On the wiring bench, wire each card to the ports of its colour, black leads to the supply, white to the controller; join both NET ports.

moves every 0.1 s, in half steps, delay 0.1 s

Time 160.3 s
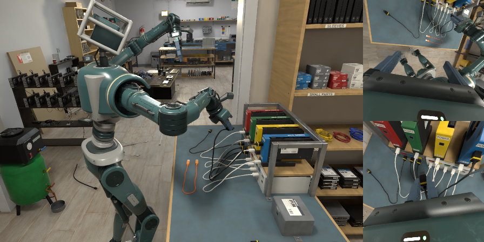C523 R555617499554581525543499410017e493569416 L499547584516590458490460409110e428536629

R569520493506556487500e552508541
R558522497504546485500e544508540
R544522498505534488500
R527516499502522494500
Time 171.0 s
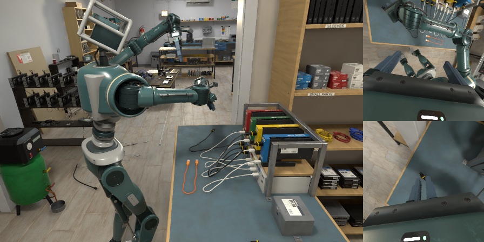C523 R546633602537587533567500426017e519578509 L499547584516589458490459409110e428536629

R503602518499456502500
R502600520500456500500
R503588518500466500500
R504568514500480500500e477530527
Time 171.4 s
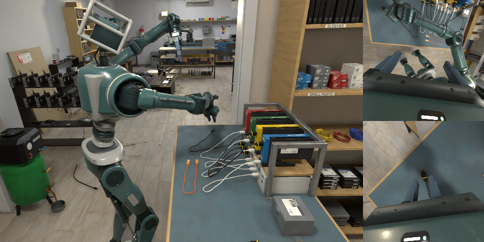C523 R547655606524588542587500450026e516589511 L499547584516590458490460409110e428536629

R502542507
R500516503501498498500
R500504503
hold
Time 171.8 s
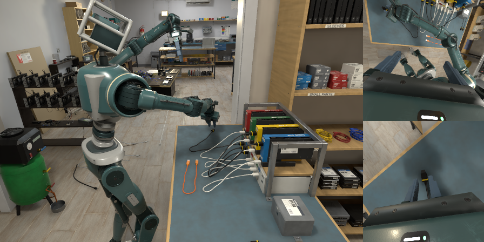C523 R547663607521587544590500456026e512594515 L499547584516590458490460409110e428536629

hold
hold
hold
R503510505
R505524510
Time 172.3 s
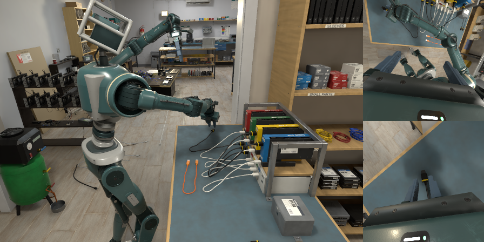C523 R547663607521587544590500456026e512594515 L499547584516589458490459409110e428536629

R502536510
R502538507
R502528501
R500516500
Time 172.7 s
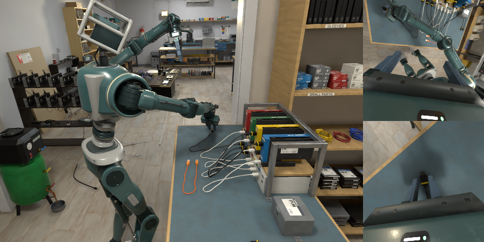C523 R548670609521587544590500456026e507598520 L499547584516590458490459409110e428536629

hold
hold
R500500500500500500474
hold
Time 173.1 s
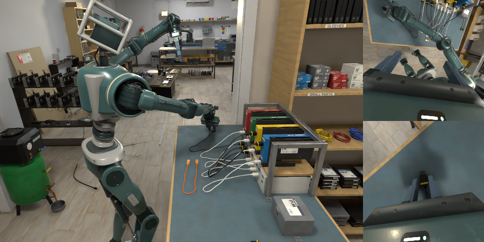C523 R548672609521587544590500456026e506599521 L499547584516589458490459409110e428536629

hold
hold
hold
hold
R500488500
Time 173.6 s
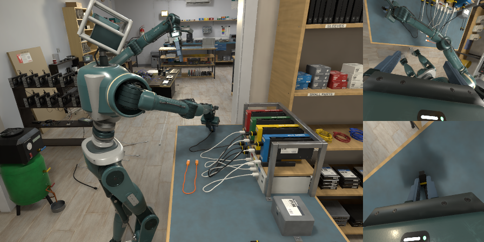C523 R548672609521587544590500456017e506599521 L499547584516589458490459409110e428536629

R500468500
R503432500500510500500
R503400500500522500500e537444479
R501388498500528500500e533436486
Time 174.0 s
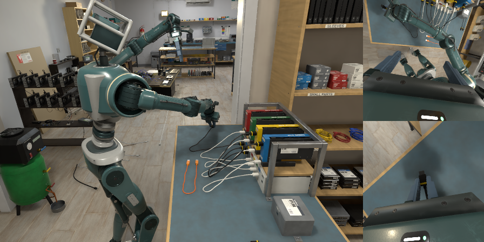C523 R548664609523587543588500453017e510595518 L499547584516589458490459409110e428536629

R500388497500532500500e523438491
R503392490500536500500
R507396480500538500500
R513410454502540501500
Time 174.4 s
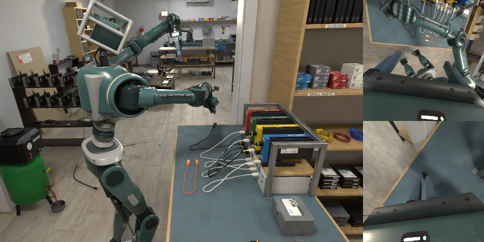C523 R549636608535587535572500430007e516581515 L499547584516589458490459409110e428536629

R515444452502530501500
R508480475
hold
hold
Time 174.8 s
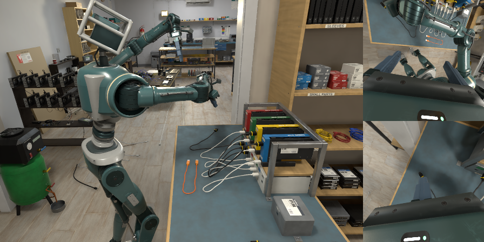C523 R551626600540587529559501419000e519575510 L499547584516589458490459409110e428536629

hold
hold
R500512503501498498526
R502530507503492497500
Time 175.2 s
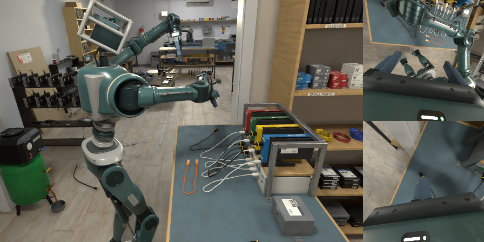C523 R551627601540587530559500419000e519575510 L499547584516590458490459409110e428536629

R501564514504478495500
R503596521506466490500
R502610525510460488500
R502608525509460489500e484558500
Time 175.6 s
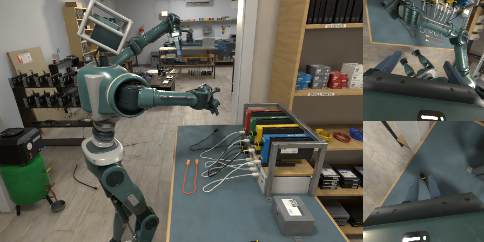C523 R551643604538583540573500432026e518583509 L499547584516590458490459409110e428536629

R502592523508470491500e481544513
R502568520507482495500
R501542511503490497500
R500518506
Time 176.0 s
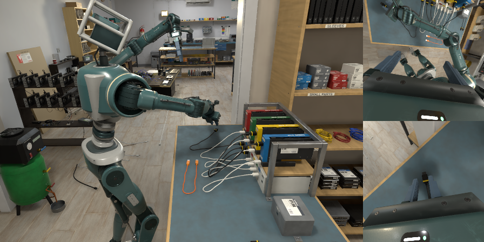C523 R551661609532579551585499448026e514594511 L499547584516590458490460409110e428536629

hold
hold
hold
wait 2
R506512502500500503500
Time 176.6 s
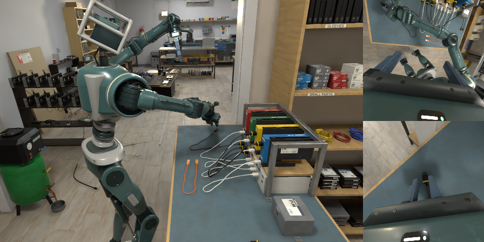C523 R551663609533579552586499448026e513595512 L499547584516589458490459409110e428536629

R510526506
R508538506500500503500
R505540504
R502530501
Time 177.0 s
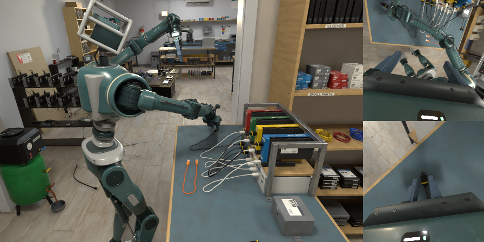C523 R553668610531580552586500448026e510598516 L499547584516590458490459409110e428536629

R502516501
hold
hold
R500500500500500500474
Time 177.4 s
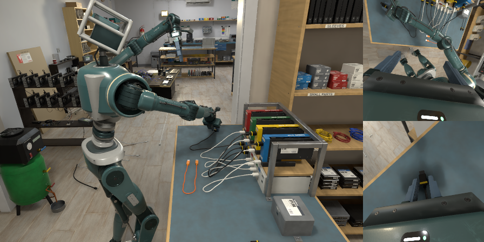C523 R553672610531580552586501448026e507600518 L499547584516590458490459409110e428536629

hold
hold
hold
hold
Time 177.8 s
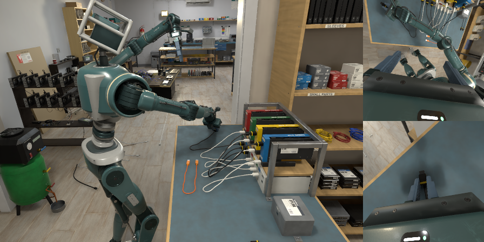C523 R553672610531580552586501448017e507600518 L499547584516589458490459409110e428536629

hold
R500486500
R500468500500502500500
R501434498500510500500
R500404500502518501500e536446476
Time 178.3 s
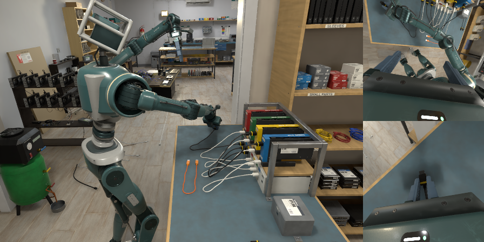C523 R553667610532580551585501447017e509599517 L499547584516589458490459409110e428536629

R501388498502526501500
R500388497500530500500
R502390491500532500500
R506396481500534500500
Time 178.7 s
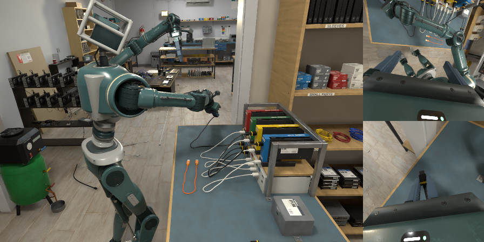C523 R553643610542579544572501431017e516587513 L499547584516589458490459409110e428536629

R509408455500538500500e518448479
R514428428500538500500e524454463
R518454408500538500500e525470443
R521476395500538500500e523484436
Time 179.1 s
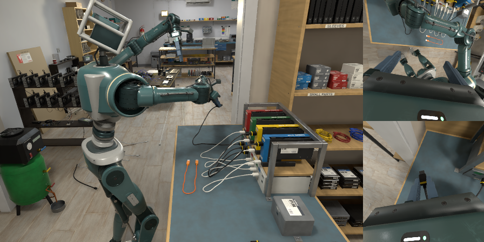C523 R556624598553579531550501413017e520576508 L499547584516589458490459409110e428536629

R524488389499538502500e520492427
R523492386499538502500e516496429
R522496388499536502500e511498431
R525496387500534500500e508492428
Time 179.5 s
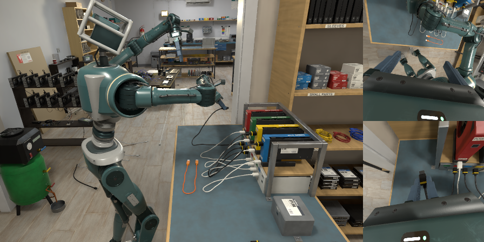C523 R560621576559579517526501403017e524573492 L499547584516589458490459409110e428536629

R532500388500532500500
R540506397499526502500
R541516430499518502500
R538522467
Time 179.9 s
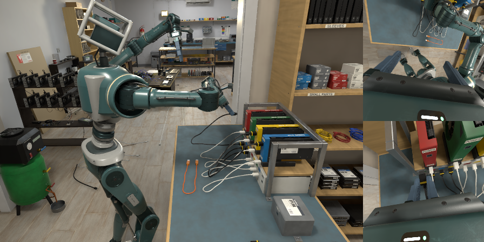C523 R569621550562579501501501400017e525573476 L499547584516589458490459409110e428536629

R528516489500502500500
R513508498
hold
hold
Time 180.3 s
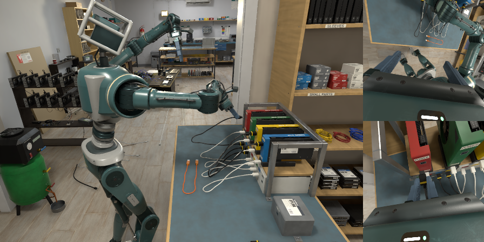C523 R573624548561579500499501400017e525574474 L499547584516589458490459409110e428536629

hold
hold
hold
hold
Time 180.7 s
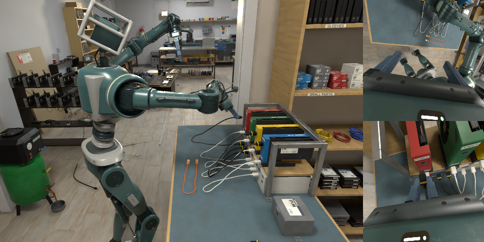C523 R573624548561579500499501400017e525574474 L499547584516589458490459409110e428536629

hold
hold
R503500500
R504498498
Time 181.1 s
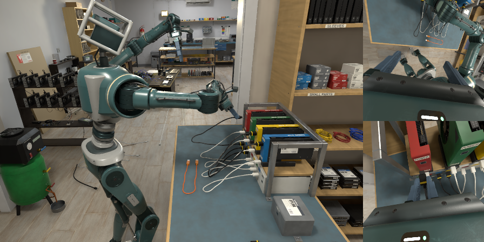C523 R573624548561579500499501400017e525574474 L499547584516589458490459409110e428536629

R507498495500502500500
R508498494
R507498495
R508498496497500500500
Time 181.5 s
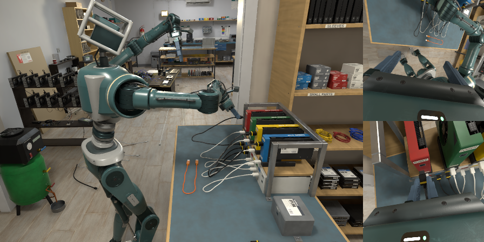C523 R575623547561579499498501400017e525574474 L499547584516589458490459409110e428536629

R508496496
R507498495
R510498495
R510500498
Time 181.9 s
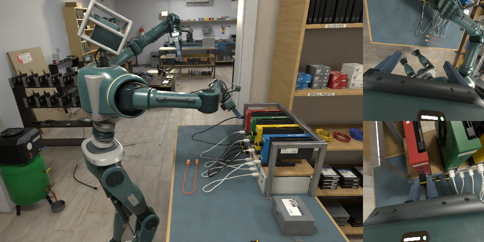C523 R577623546561579498498499400017e525574474 L499547584516589458490459409110e428536629

R510500501
R510500501
R510500501
R511498499e500494503
